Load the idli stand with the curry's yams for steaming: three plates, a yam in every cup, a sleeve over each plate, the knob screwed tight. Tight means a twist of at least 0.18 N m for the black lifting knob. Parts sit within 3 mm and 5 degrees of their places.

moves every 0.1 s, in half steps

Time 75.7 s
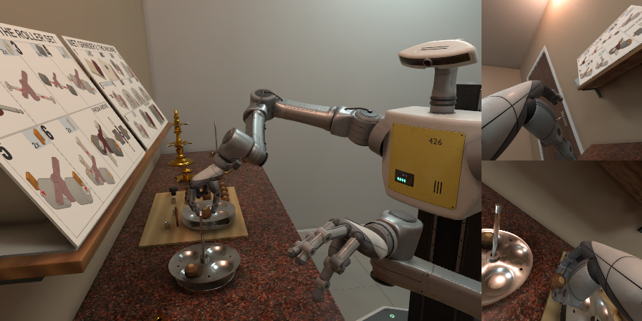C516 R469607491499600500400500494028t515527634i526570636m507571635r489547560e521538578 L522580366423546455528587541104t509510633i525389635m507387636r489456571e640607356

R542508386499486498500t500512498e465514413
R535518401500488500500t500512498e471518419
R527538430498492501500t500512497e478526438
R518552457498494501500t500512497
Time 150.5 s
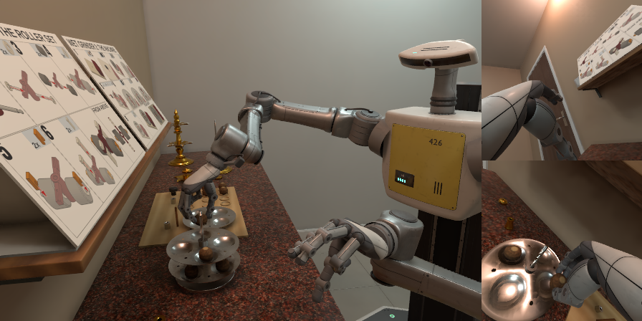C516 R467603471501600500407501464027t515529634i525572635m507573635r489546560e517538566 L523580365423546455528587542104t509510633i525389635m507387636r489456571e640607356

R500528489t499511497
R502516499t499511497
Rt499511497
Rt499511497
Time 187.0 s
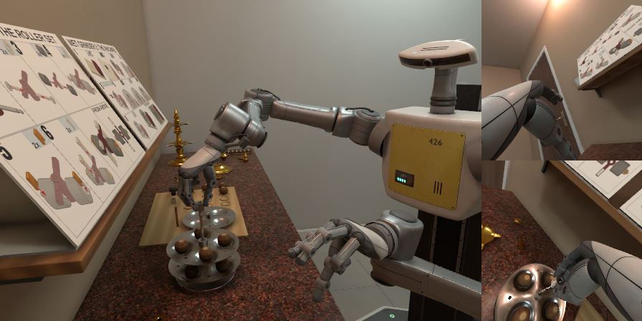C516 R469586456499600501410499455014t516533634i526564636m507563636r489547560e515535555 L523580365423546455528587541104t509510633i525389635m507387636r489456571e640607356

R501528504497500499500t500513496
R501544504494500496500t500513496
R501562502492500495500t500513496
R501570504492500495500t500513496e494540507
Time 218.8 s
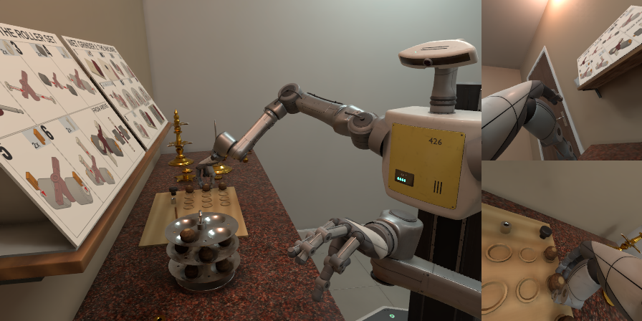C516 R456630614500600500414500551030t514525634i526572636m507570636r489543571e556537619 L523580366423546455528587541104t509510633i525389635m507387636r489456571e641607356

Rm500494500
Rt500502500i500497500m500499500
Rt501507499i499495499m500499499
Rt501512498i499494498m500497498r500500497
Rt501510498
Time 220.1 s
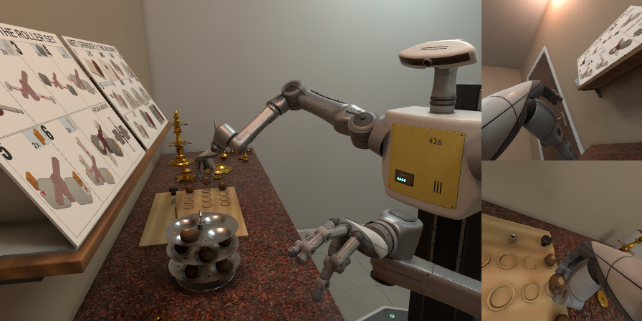C516 R457619607500600500413500549028t514526634i525570635m507568635r489544563e559534619 L523580366423546455528587541104t509510633i525389635m507387636r489456571e641607356

R518456395500486500500t500509498
R519458375499482498500t500510498
R521458364499480498500t501512498i499494499m499496499r499501499
R522460361499480498500t501512497m499496498
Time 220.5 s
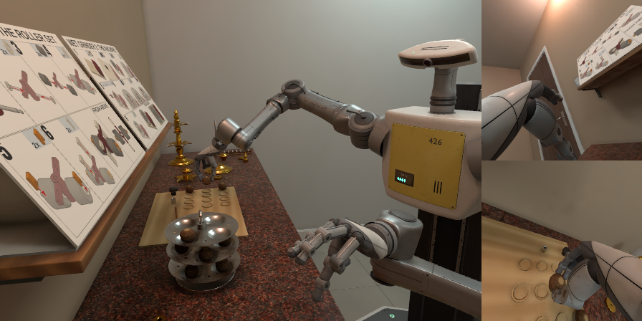C516 R461610582500600500407500538027t515526634i526571636m507568635r489546561e558533619 L522580366423546455528587541104t509510633i525389635m507387636r489456571e640607356

R522460361500482500500t500512497r500501499e466502477
R522462361500482500500t500511498i499492498
R521458359498480501500t500511498
R524464360499480498500t500511498
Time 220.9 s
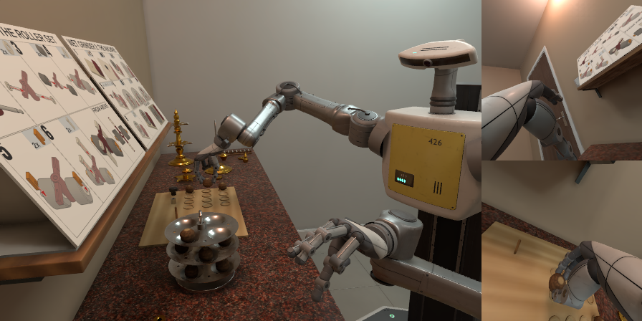C516 R465603554500600500403499525027t515526634i526571636m506568635r489546560e551534614 L522580366423546455528587541104t509510633i525389635m507387636r489456571e640607356

R522466361499480498500t500511498m500496499
R521468359499480498500t500511497
R522468361498480501500t500511497
R522468361498480501500t500511498
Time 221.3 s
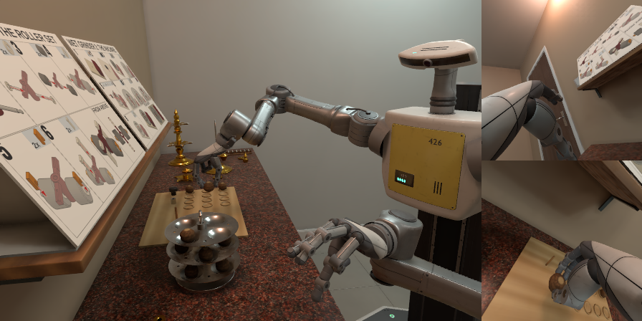C516 R468597526500600500401500511027t515526634i526571636m506568635r489546560e539535603 L522580366423546455528587541104t509510633i525389635m507387636r489456571e640607356

R522470361500482500500t500511498
R521472359500482500500t500511498e434500410
R521472359500480500500t500511498i499493498m500497499e440494403
R524474360498480501500t500511497
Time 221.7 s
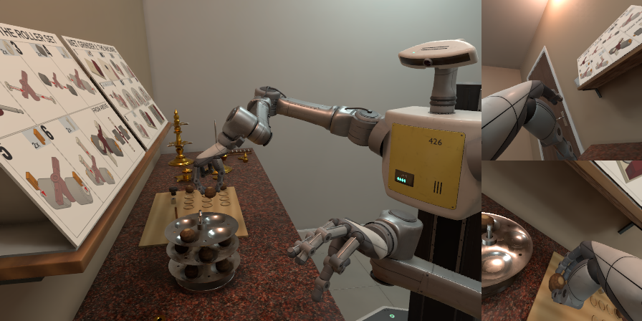C516 R472591497500600501400500498027t515526634i526571636m506568635r489546560e526535586 L522580366423546455528587541104t509510633i525389635m507387636r489456571e640607356

R524476367497480499500t499511497
R522478376498482501500t499511497
R517490397500486500500t499509498i499494498m500498499
R513512422500490500500t499508499e476508432
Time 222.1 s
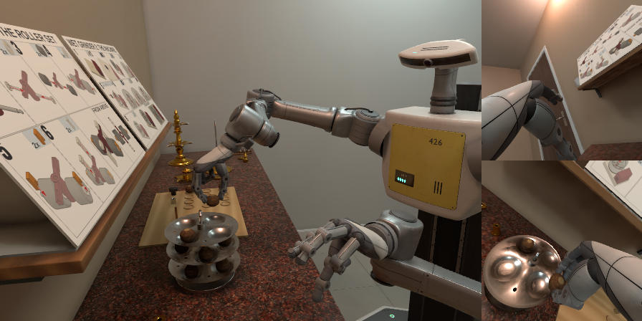C516 R476589473501600501401501487027t515526634i526571636m506568635r489546560e518536567 L523580365423546455528587542104t509510633i525389635m507387636r489456571e640607356

R509526452498492501500t499508499
R507530478t499509499
R503524497t499510498
Rt499509498i500495499m500499500
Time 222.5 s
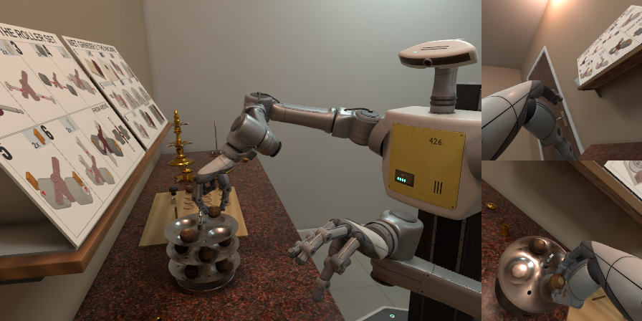C516 R477594468500600500401500484027t514526634i526571635m506568635r489546560e516538562 L523580366423546455528587541104t509510633i525389635m507387636r489456571e641607356

Rt499508498
Rt498508498
Rt498508498
Rt498508498
Rt498508498
R501500504t498508498
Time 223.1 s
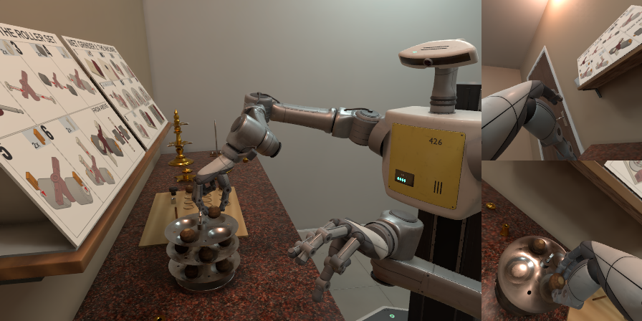C516 R477594468500600500401500484027t515526634i526571636m506568635r489546560e516538562 L523580365423546455528587541104t509510633i525389635m507387636r489456571e641607356

Rt498508498
Rt498508498
Rt498507498
Rt498507498
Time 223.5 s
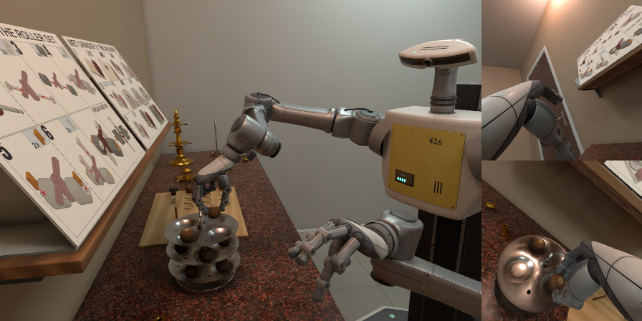C516 R477595469500600500401500484027t515526634i526571636m506568635r489546560e516539563 L523580365423546455528587541104t509510633i525389635m507387636r489456571e641607356

Rt498508499
R502504499t498508499
R502512499t498508499
R503518501t498508498m501498499
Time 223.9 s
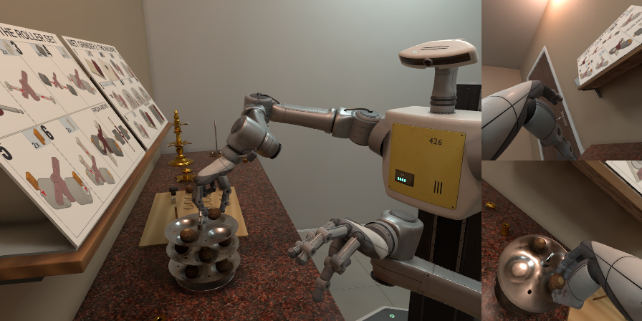C516 R477596468500600500401500484027t515526634i526571636m506568635r489546560e515539562 L523580365423546455528587541104t509510633i525389635m507387636r489456571e641607356

R503516501t498508498
R503510501t498508498
R502504499t498506499i499495499m500499500
Rt499502500i500498500
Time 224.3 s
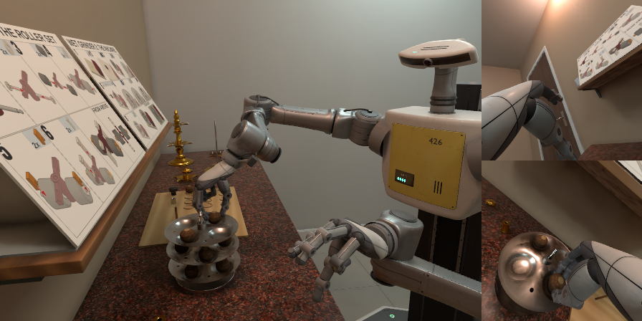C516 R477599468500600500401500484027t515526634i526571636m507568635r489546560e515541562 L523580366423546455528587541104t509510633i525389635m507387636r489456571e641607356

Rt500499500i500501500m499500500
Rm500501500
Rt500499500i500501500
Ri500501500m500502500
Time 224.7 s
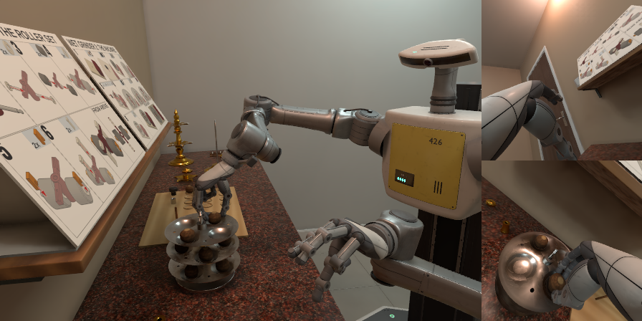C516 R477599468500600500401500484030t514525634i527572636m507569635r489546560e515541562 L523580365423546455528587541104t509510633i525389635m507387636r489456571e641607356

Rt500497500i500503500m500503500
Rt499496500i500506500m500507500r500499503
Rt500497500i499505500m500507500r500498506
Rt500499500r500497507
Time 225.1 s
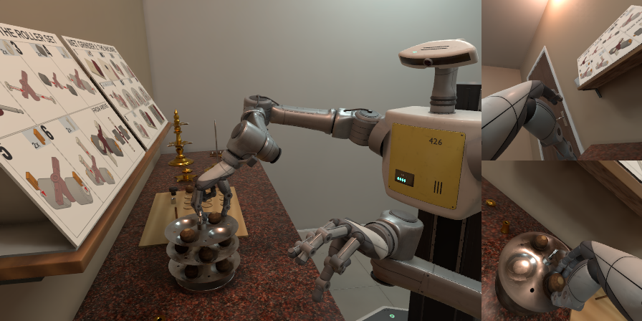C516 R477599468500600500401500484039t514521634i526577636m507576635r489545563e515541562 L523580365423546455528587541104t509510633i525389635m507387636r489456571e641607356

Rt500502500r500498507
Rm500501500
Rr500500503
hold
hold
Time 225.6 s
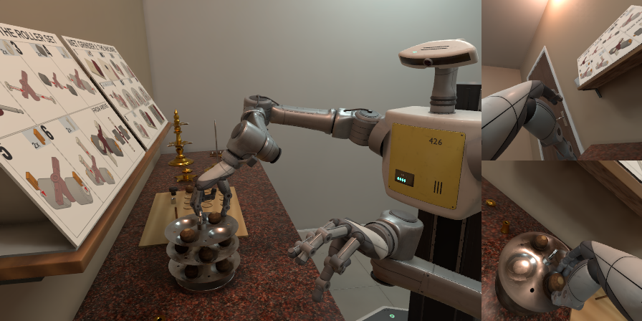C516 R477599468500600500401500484039t514523634i526578636m507578635r489543571e515541562 L523580365423546455528587541104t509510633i525389635m507387636r489456571e641607356

Rt501504500i500495500m500496500
Rt501505500i500493500m500495500
Rt501505500i500493500m500495500
Rt501504500i500493499m500495500
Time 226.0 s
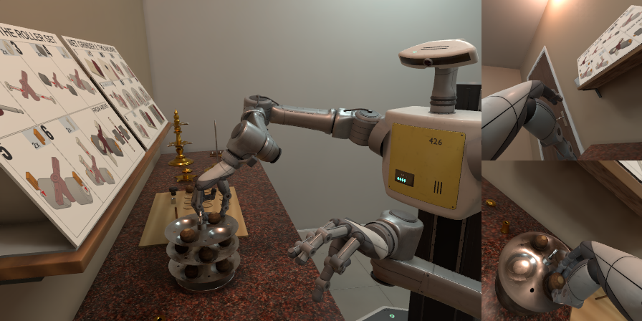C516 R477599468500600500401500484030t515527634i526573636m507573635r489543571e515541562 L523580365423546455528587541104t509510633i525389635m507387636r489456571e641607356

Rt500499500i500498499m500495500
Rm500495500
Rm500495500
Rm500494500
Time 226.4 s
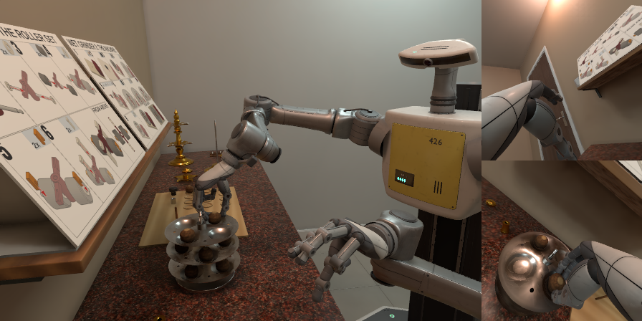C516 R477599468500600500401500484029t514525634i526571635m507567636r489543571e515541562 L523580365423546455528587541104t509510633i525389635m507387636r489456571e641607356

Rt500504499m500499499
Rt501509498i499497499m500498498r500500498
Rt501510498r500500497
Rt501508499m499496499r500500497
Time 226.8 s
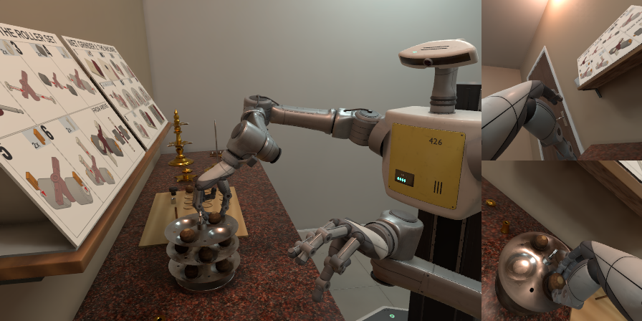C516 R477599468500600500401500484027t515527634i525571635m507568635r489543569e515541562 L523580365423546455528587541104t509510633i525389635m507387636r489456571e641607356

Rt500508499i500496500m499496499r500500497
Rt500508498i500496499r500500497
Rt500508498m500496498r500500497
Rt500508499r500501497
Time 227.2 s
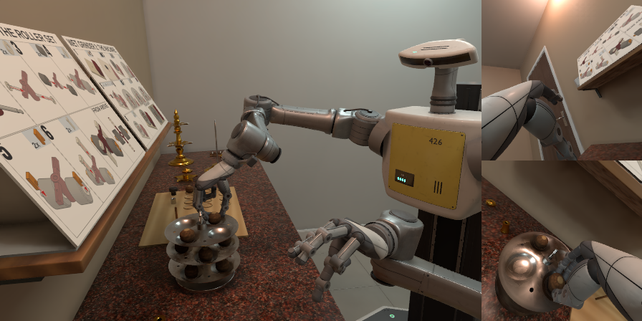C516 R477599468500600500401500484026t515527634i526571635m506567635r489543565e515541562 L523580365423546455528587541104t509510633i525389635m507387636r489456571e641607356

Rt500508499r500501497
Rt500508499
Rt500508498r500501498
Rt500508498
Rt500508498r500501499
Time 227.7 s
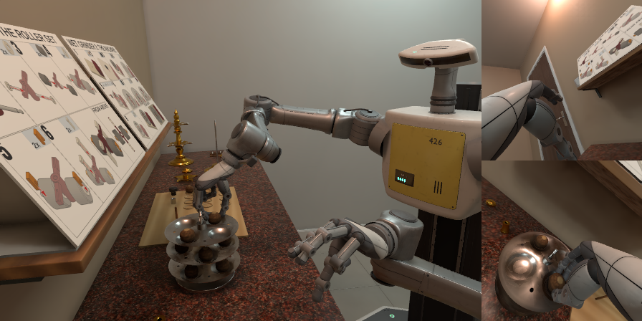C516 R477599468500600500401500484026t515527634i526571635m507567635r489545562e515541562 L523580365423546455528587541104t509510633i525389635m507387636r489456571e641607356

Rt500508499r500501499
Rt500508499
Rt500508499
R501494502t500508498
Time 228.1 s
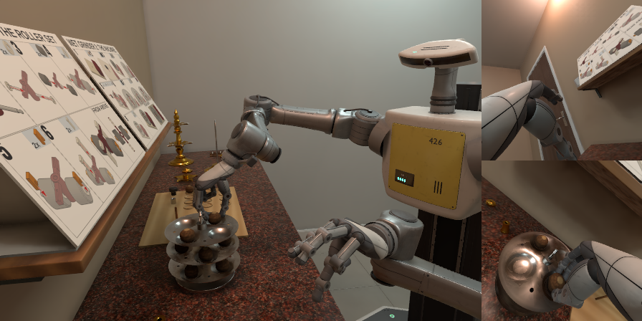C516 R477599468500600500401500484026t515527634i526571635m507567635r489546561e515541562 L523580365423546455528587541104t509510633i525389635m507387636r489456571e641607356

R503492501t500508498
R503494503t500508498
Rt499508498
R503502503t499508498
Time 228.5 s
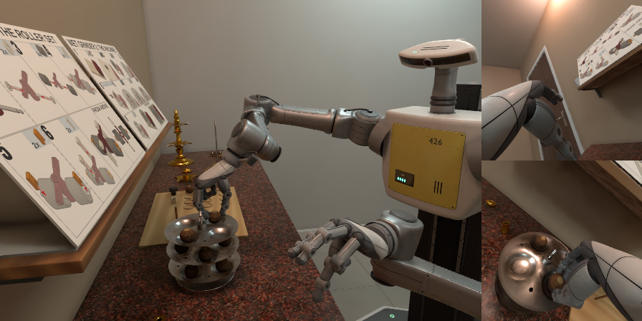C516 R477598469500600500401500484026t515527634i526571635m507567635r489546561e515541562 L523580365423546455528587541104t509510633i525389635m507387636r489456571e641607356

R503504501t500504500i500498500m500498500
Rt500500501i500499500m500499500
Rt500499500i500501500m500501500
hold
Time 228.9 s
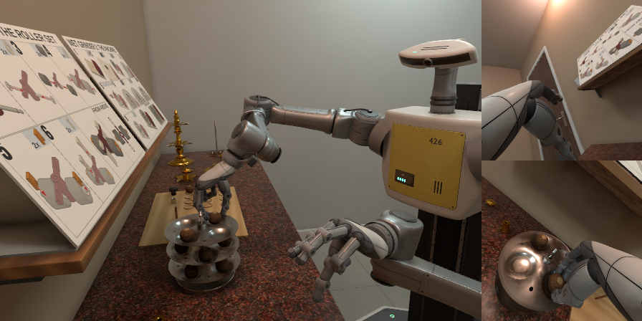C516 R477599469500600500401500484028t514525635i526571635m507568636r489546561e515541563 L523580365423546455528587541104t509510633i525389635m507387636r489456571e641607356

Rt500500499i500502500m500502500
Rt500499500i500502500
Rt499495500i500505500m500505500r500500501
Rt499496500m500508500r500498505
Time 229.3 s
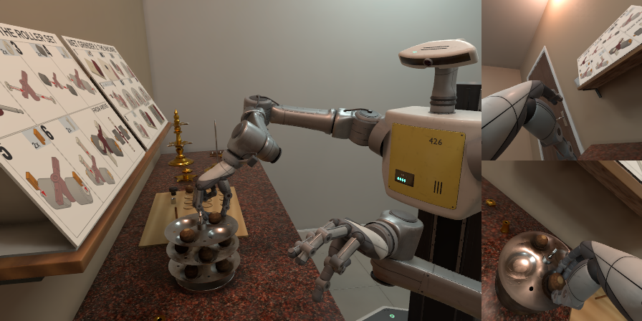C516 R477599469500600500401500484033t514524634i526574635m507570635r489546561e515541563 L523580365423546455528587541104t509510633i525389635m507387636r489456571e641607356

Rt500499500m500508500r500497507
Rr500498507
Rr500500505
Rt500501500i499501500r500500503
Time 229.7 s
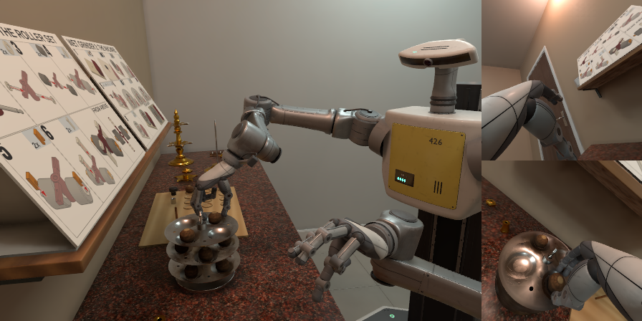C516 R477599469500600500401500484039t514523634i526577635m507578636r489543569e515541563 L523580365423546455528587541104t509510633i525389635m507387636r489456571e641607356

Rr500500502
hold
hold
R503486501
R501472504t500499500i500502500m500502500
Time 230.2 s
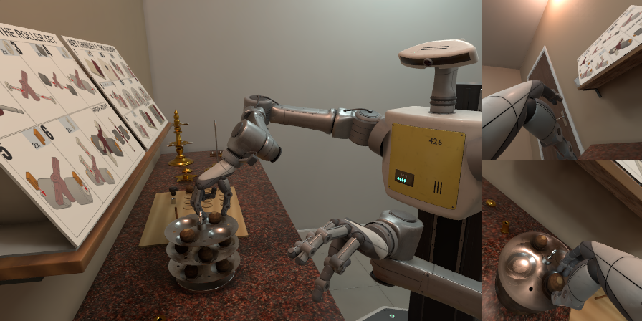C516 R477598469500600500401500484039t514523634i525578635m507578636r489543571e515541563 L523580365423546455528587541104t509510633i525389635m507387636r489456571e641607356

R499462513500502500500t499496500i500504500m500504500
R494464530502506499500m500504500
R485478557502508499500e514484537
R477494586502512499500e521488556
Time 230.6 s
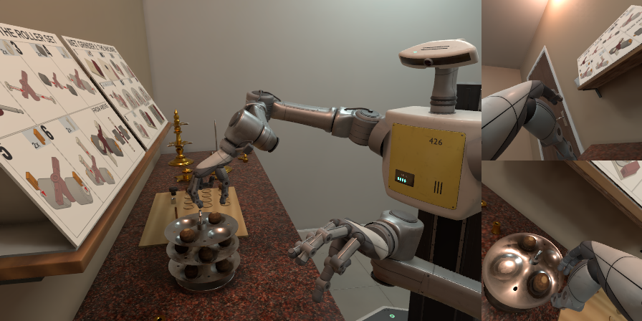C516 R475592477500600500401500488047t513519634i525582635m507582636r489543571e517537567 L523580365423546455528587542104t509510633i525389635m507387636r489456571e641607356

R470506612502516499500e528496573
R465510629502520499500e534504583
R464510636503522501500e538504582
R464512636503522501500e542500576
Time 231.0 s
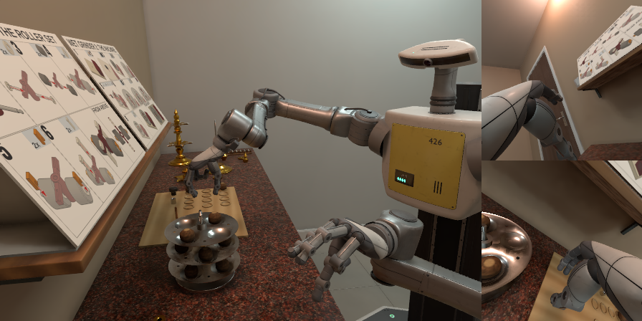C516 R467594503500600501400500502047t513519634i525582635m507583636r489543571e524537584 L523580366423546455528587541104t509510633i525389635m507387636r489456571e641607356

R464514636502520499500e543498569
R464514636502520499500e543500563
R462514636504520499500e540500555
R463516638504522500500e541500551
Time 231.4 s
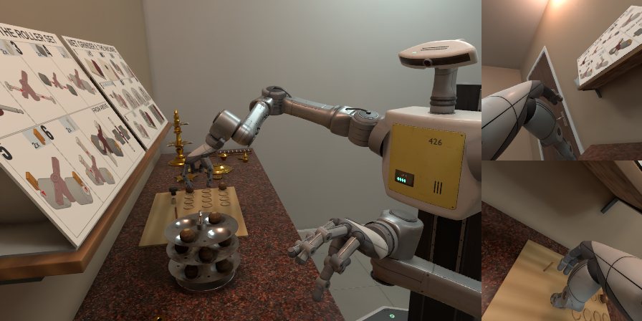C516 R459598531502600503401501516047t513519634i525582635m507583636r489543571e534536598 L523580366423546455528587541104t509510633i525389635m507387636r489456571e641607356

R463518634503522501500e538498543
R463520634503520501500
R464520636503520501500
R466522635503522501500
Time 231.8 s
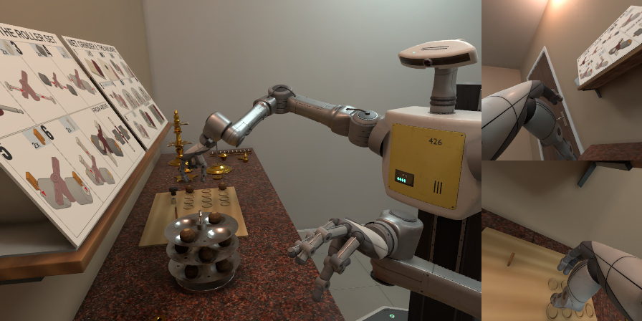C516 R452602555502600503404501529047t513519634i525582635m507583636r489543571e542536607 L523580366423546455528587541104t509510633i525389635m507387636r489456571e641607356

R465522633503522501500
R464524631503520501500
R463526634503520501500
R464526631504520500500
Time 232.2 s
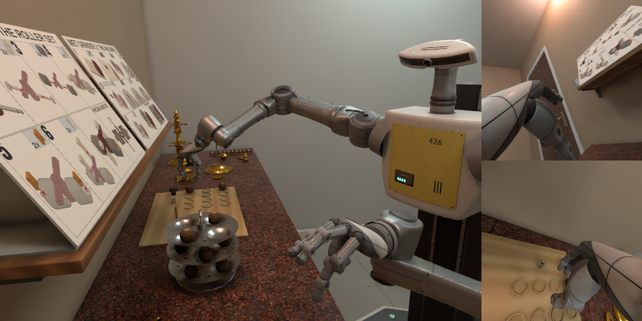C516 R444608587503600504410501545047t513519634i525582635m507583636r489543571e546537610 L522580366423546455528587541104t509510633i525389635m507387636r489456571e641607356

R465526627504520500500
R467528617503518501500e482512487
R475536593503514501500e480518486
R483542562503510501500e480524486
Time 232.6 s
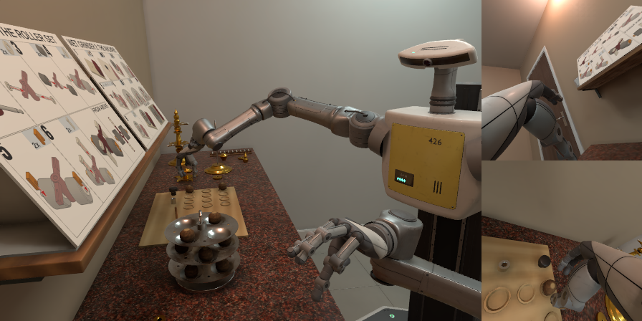C516 R438615609505600505416501554047t513519634i525582635m507583636r489543571e543540609 L522580366423546455528587541104t509510633i525389635m507387636r489456571e641607356

R492542531503506501500e483526489
R497532510e488518492
R502516499e493508494
hold
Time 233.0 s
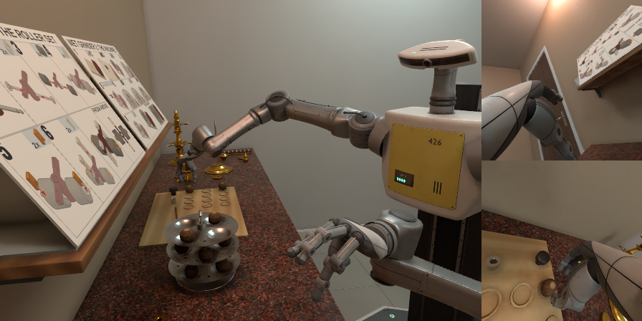C516 R437621612504600506417500556047t513519634i525582635m507583636r489543571e541543608 L522580366423546455528587541104t509510633i525389635m507387636r489456571e641607356

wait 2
R502498499
hold
R504502499
R504508499
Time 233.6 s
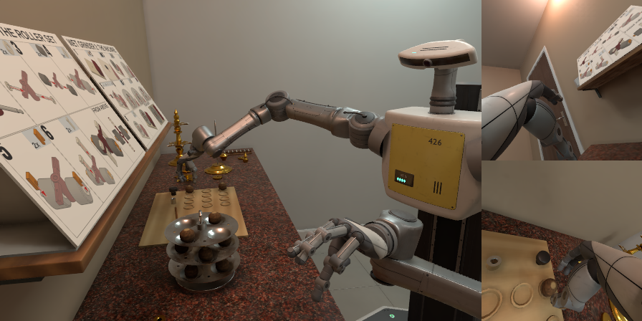C516 R437622612504600506417500556047t513519634i525582635m507583636r489543571e541543608 L522580366423546455528587541104t509510633i525389635m507387636r489456571e640607356

R506520498t501505500i500497500m500496500
R504532499t501506500i500495500m500495500
R504534499t501506500m500495500
R504528500t501505500i500496500m500495500
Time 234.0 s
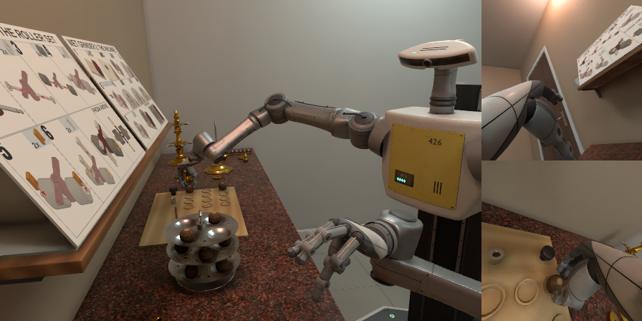C516 R437628612504600506417500556036t514525634i525578635m507577636r489543571e540546608 L522580366423546455528587541104t509510633i525389635m507387636r489456571e640607356

R504514499t501504500i500496500m500495500
Rt501504500i500496500m500495500
Rt501504500i500496500m500494500
R503498501t500501499i501500500m500499499
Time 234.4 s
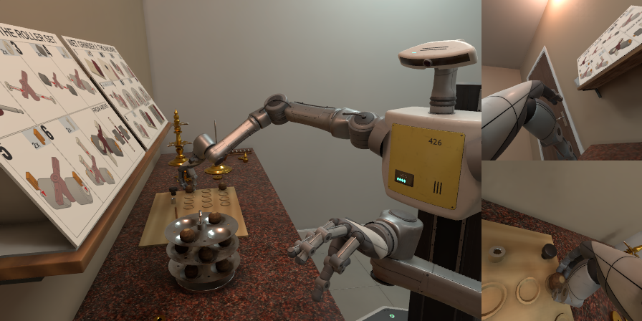C516 R437630611504600506417500556030t515528635i525574635m507572636r489543571e540546607 L523580366423546455528587541104t509510633i525389635m507387636r489456571e640607356

Rt500506498i500498499m500498498r500500499
Rt501511497i499497499m500496498r500500497
Rt501511498i499496499
Rt501510498r500500497
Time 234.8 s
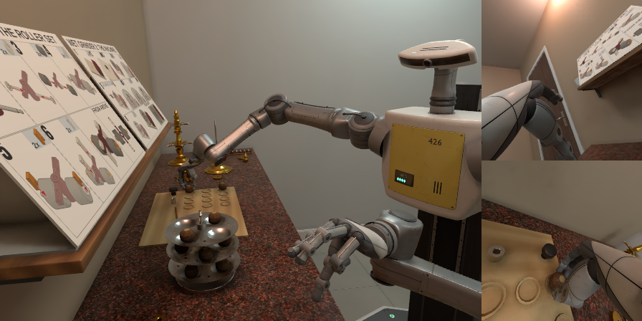C516 R437630612504600506417500556028t515529634i525574635m507573635r489543568e540547607 L522580366423546455528587541104t509510633i525389635m507387636r489456571e640607356

Rt500509498i500495499r500500497
Rt500509498m500495498r500500497
Rt500509498r500500497
Rt500510498m500494498r500501497
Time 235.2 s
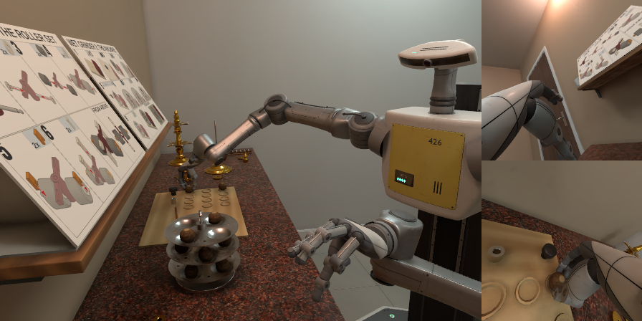C516 R437630612504600506417500556028t515529634i526574635m507573635r489544564e540547607 L522580366423546455528587541104t509510633i525389635m507387636r489456571e640607356

Rt500510498i499495499r500501497
R503496497t500510498r500501497
Rt500510498r500501498
R503496497t500510498m500495499
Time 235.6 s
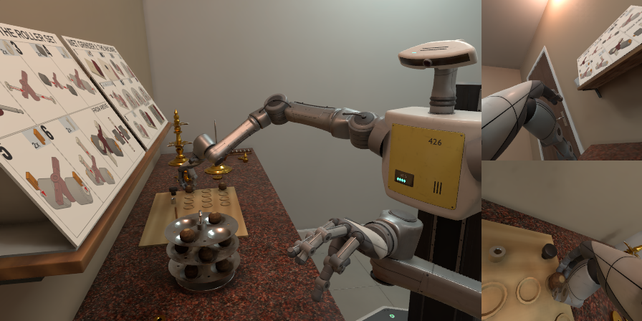C516 R437630611504600506417500556028t515529634i525574635m507572635r489545561e540546607 L522580366423546455528587541104t509510633i525389635m507387636r489456571e640607356

Rt501510498r500502499
Rt500510497
R504494499t500510497
R504484499t500510497
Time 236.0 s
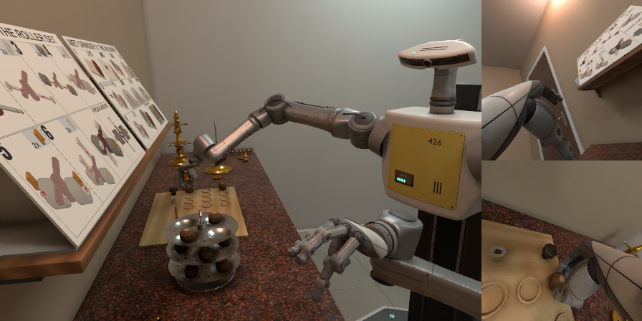C516 R437629611504600506417500556028t515529634i526574635m507573635r489547560e540546608 L522580366423546455528587541104t509510633i525389635m507387636r489456571e640607356

R503470497t500510498
R506450487498498501500t500510498
R510434470498492501500t500510498
R520434439500484500500t500510498
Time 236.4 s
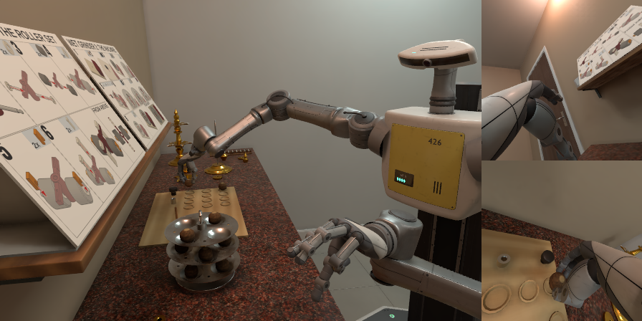C516 R438619607504600505415500553028t515529634i525574635m507573635r489547560e543543609 L522580366423546455528587541104t509510633i525389635m507387636r489456571e640607356

R528446406500476500500t500510498
R534452380500470500500t500510498
R537452373500466500500t500510498
R539450365500466500500t500510498
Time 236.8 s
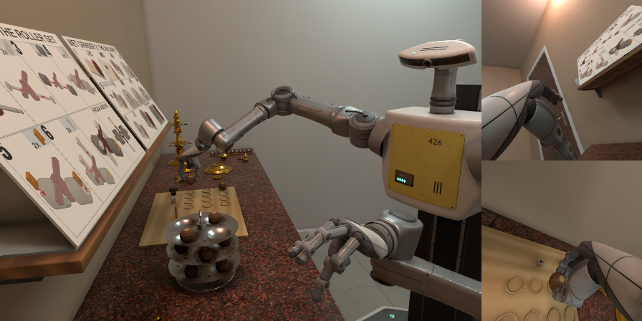C516 R445610583502600507406499534028t515529634i525574635m507573635r489547560e546538611 L522580366423546455528587541104t509510633i525389635m507387636r489456571e640607356

R541452365499466498500t500510498e495486491
R540452363499464498500t500510497e488484485
R538452364499464498500t500510497
R540454363497464499500t500510497
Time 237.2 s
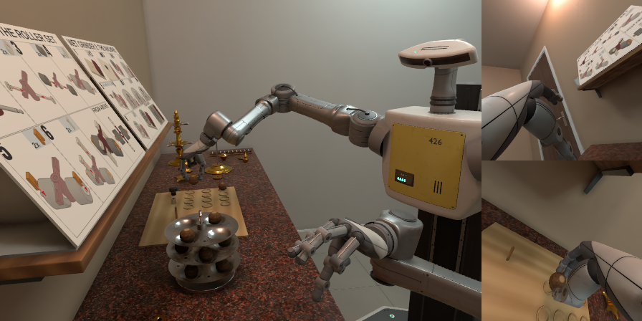C516 R452600556500600508401500510028t515529634i526574635m507573635r489547560e545535610 L522580366423546455528587541104t509510633i525389635m507387636r489456571e640607356

R540456363499464498500t500510498
R540456363499464498500t500510498
R540458363499466498500t500510498
R541458365498466501500t500510498e457494450
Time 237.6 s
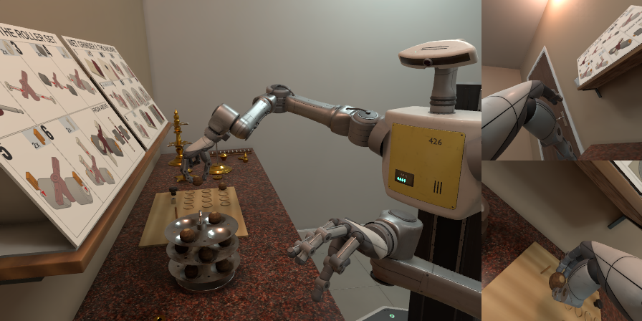C516 R460592528499600507401500485028t515529634i525574635m507573635r489547560e539535603 L522580366423546455528587541104t509510633i525389635m507387636r489456571e640607356

R540460363498464501500t500510498e458488445
R541460365498464501500t500510498
R541460365499464498500t500510498
R541462365499466498500t500510498
